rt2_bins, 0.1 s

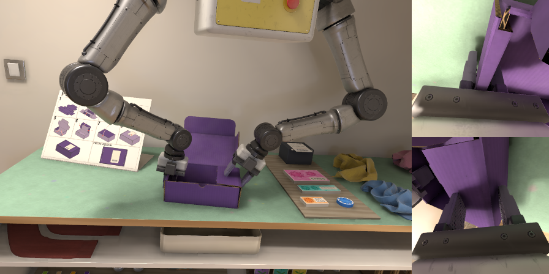R 5 -3 76, 15 48 -86, -26 -82 -51, 53. L 72 208 25, 4 12 -99, -30 -95 -13, 14. Base. Camera -795 321 466, 93 -25 -29, -24 -97 7

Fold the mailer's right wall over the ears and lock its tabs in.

0 128 129 125 116 133 128 118 128 128 128 128 128 128 236 128 128 128
